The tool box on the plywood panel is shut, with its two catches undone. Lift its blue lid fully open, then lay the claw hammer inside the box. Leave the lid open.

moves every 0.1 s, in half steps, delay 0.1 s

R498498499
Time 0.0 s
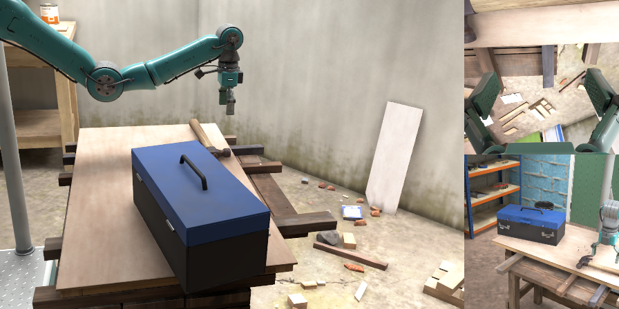C523 R499622621500600500477500597096

R503492500500506500500
R509484502498518499500
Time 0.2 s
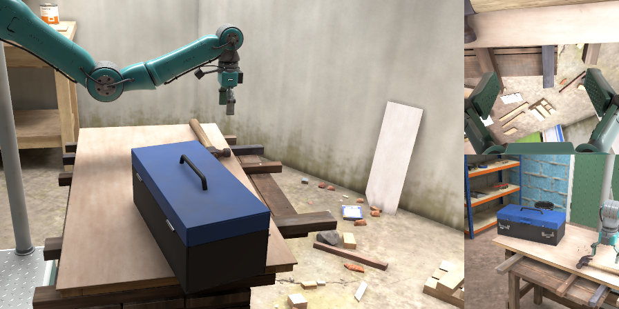C523 R499622621500600500477500597096

R516478502497528500500
R520474503497532500500
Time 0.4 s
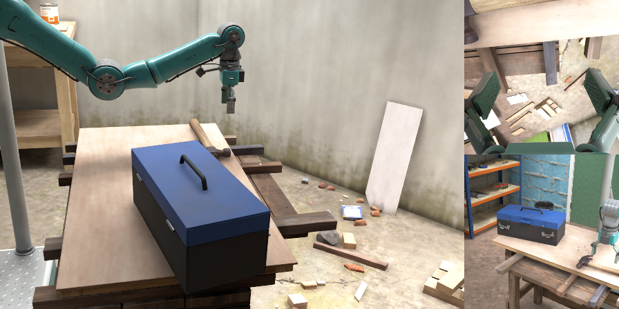C523 R501620622500600499486501599096

R523470502496536499500
R522468504496538499500
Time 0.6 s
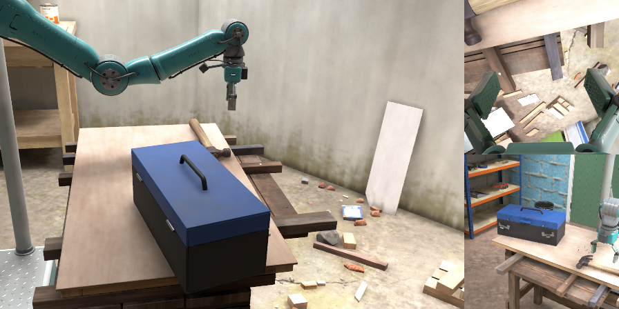C523 R503617622499600498498502600096

R520468503497538498500
R520468503497538498500
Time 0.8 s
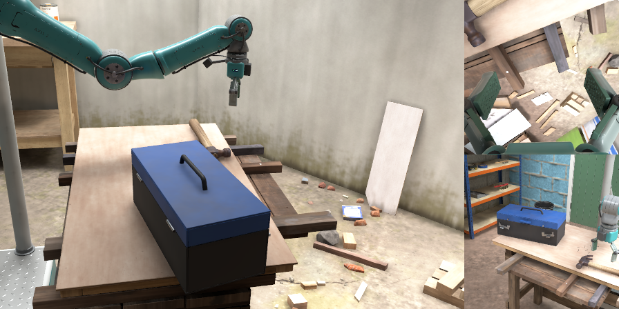C523 R506614622499600496513504599096

R520468503497538498500
R519466501495538496500
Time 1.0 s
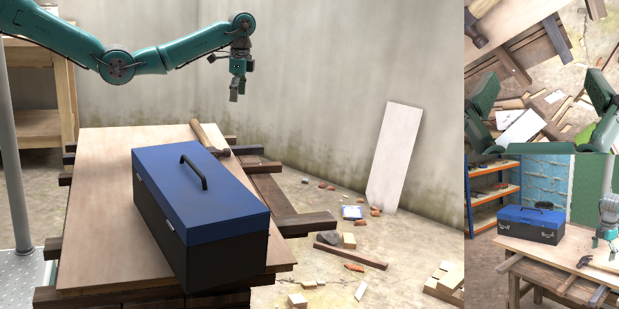C523 R508611623499600495527505596096

R516466502495536496500
R516466502497536498500
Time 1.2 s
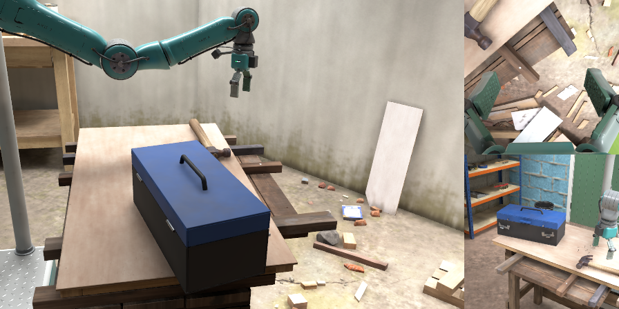C523 R511608623500600493541506591096

R517466500497538498500
R517466500495538496500
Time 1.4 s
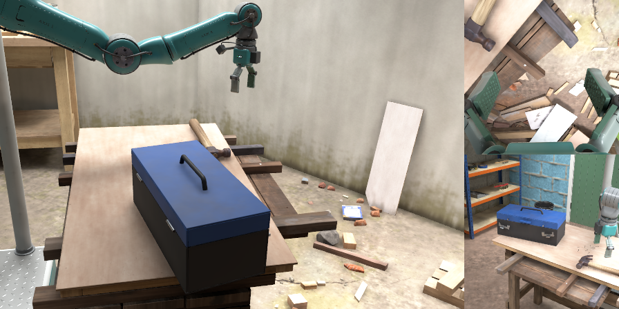C523 R513604623499600492553507584096

R514464501495538496500
R513464502496538495500
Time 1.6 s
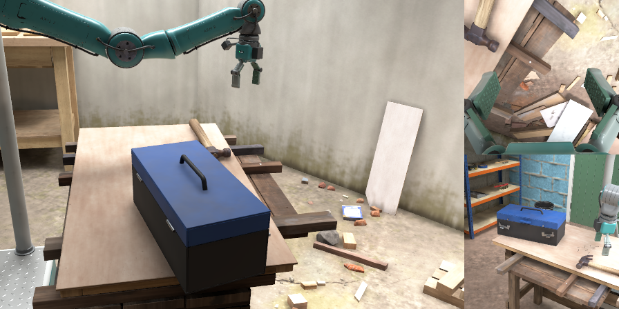C523 R515601623499600490565508575096

R513464499496536495500
R513462499495536496500
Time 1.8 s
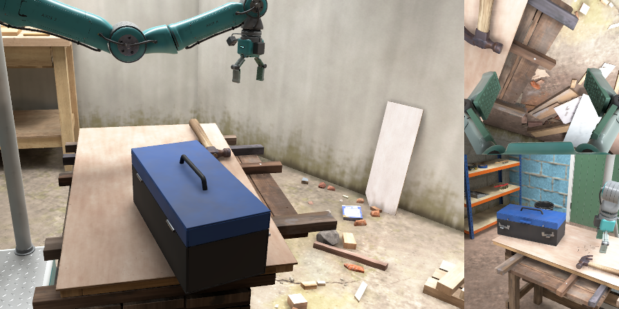C523 R516597624499599489575508565096

R513462499495538496500
R510462500496538495500
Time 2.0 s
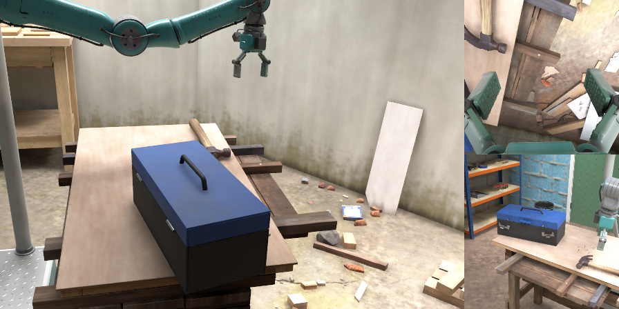C523 R518593624499599487584508554096

R508464499496536495500
R508462499495536494500
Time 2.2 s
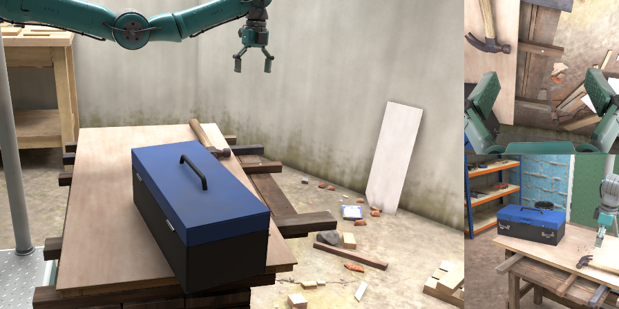C523 R519590624498599486591507541096

R507462500495536494500
R507460500496538492500
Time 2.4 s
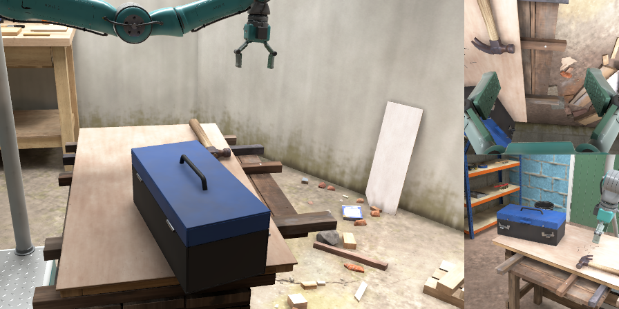C523 R520586624499599484596506528096

R506460499496538492500
R504462498495536494500
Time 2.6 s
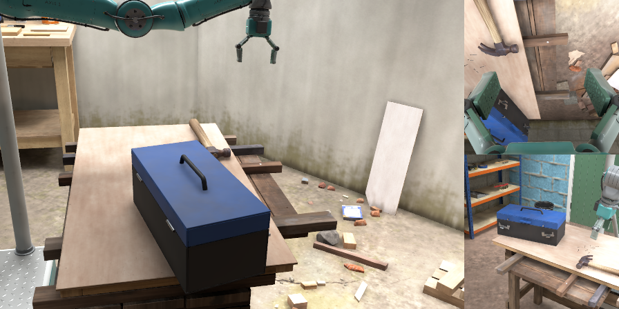C523 R521582624499599483599503513096

R504462498495536494500
R504460498496536492500
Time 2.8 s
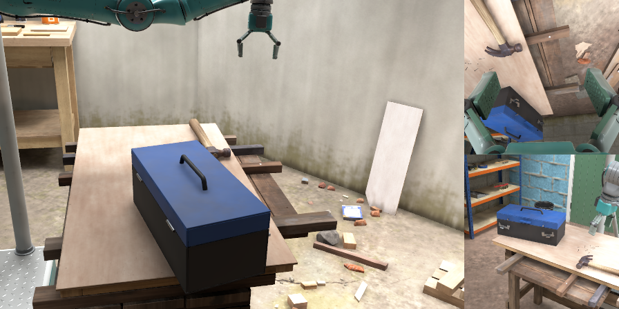C523 R522578623498598481600502500096

R501460498496536492500
R500460497496536492500
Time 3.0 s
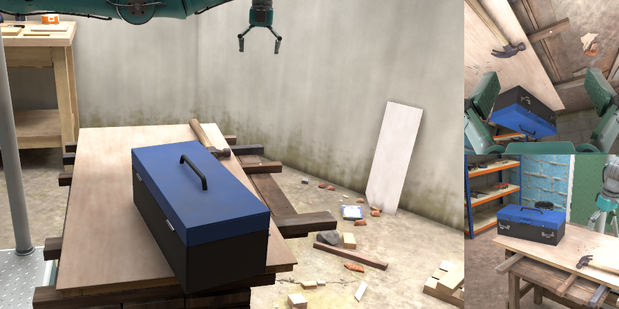C523 R523574623499598480599498486096

R500466497498532493500
R500472497498524493500
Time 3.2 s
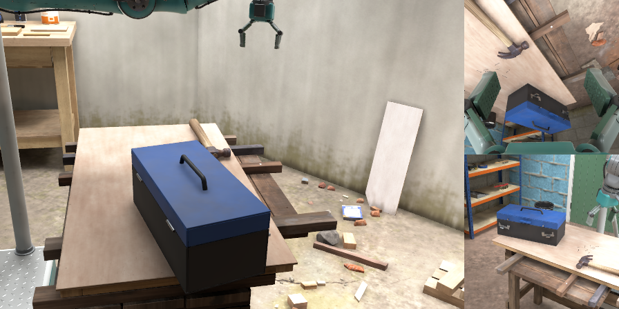C523 R523570623499598478596495473096

R498482499498516496500
R497490500
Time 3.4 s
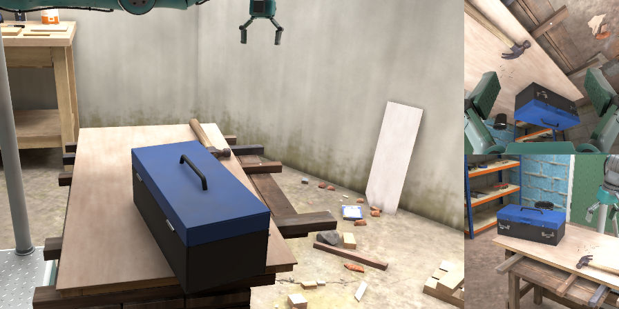C523 R523568623499597478593493465096

hold
hold
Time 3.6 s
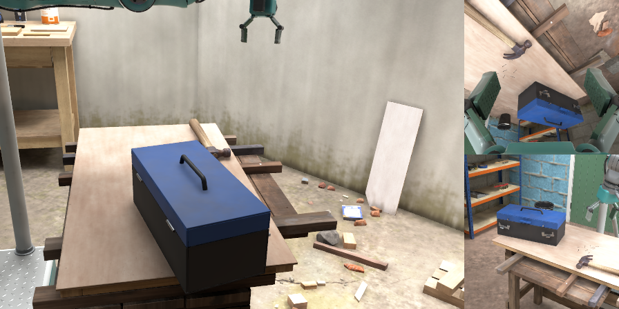C523 R523567623498597477593493463096

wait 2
R495496496
R494494495
